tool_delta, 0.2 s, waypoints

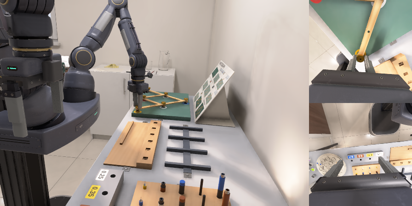R -218 174 413, 0 100 0, 14 0 99, 110. L -72 370 1081, 0 100 0, 69 0 -72, 24. Base. Camera 430, 1 31 95, 100 -4 0

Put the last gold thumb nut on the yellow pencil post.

R500500500 L500500500500500542476 B500500500
